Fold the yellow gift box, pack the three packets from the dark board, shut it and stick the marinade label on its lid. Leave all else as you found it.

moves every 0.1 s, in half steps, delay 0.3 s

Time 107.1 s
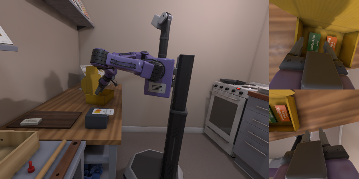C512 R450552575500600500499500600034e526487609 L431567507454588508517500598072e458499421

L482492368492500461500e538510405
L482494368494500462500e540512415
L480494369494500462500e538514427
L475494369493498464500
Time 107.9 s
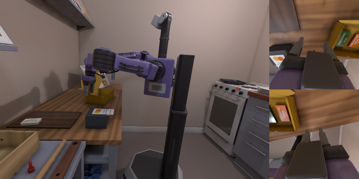C512 R450552575500600500499500600034e526487609 L423563464494600502517499599072e470501391

L408508399499478513500e513514482
L405510400498476514500e508514488
L405510400498476514500
L404508402498476514500
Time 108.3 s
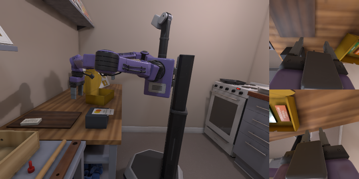C512 R450552575500600500499500600034e526487609 L410564445493600500506500600072e473504386

L404508402498478514500
L404506402499478515500
L404508402499478517500e486514516
L408512404499478517500
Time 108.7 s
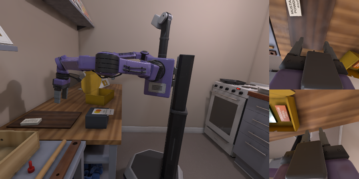C512 R450552575500600500499500600034e526487609 L393565428486599498492501600072e473505386

L418532415498480514500
L433548431499484513500
L458544458498490508500
hold
